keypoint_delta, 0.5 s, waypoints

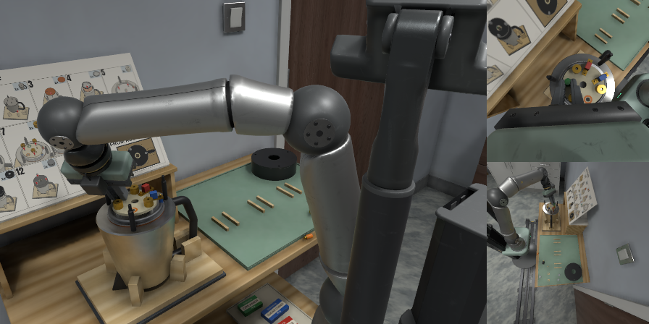R -248 389 635, 5 86 51, 100 -1 -9, 11. Base. Camera 620, 0 45 89, 100 0 0

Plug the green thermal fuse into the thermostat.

R501498499477500503521500499
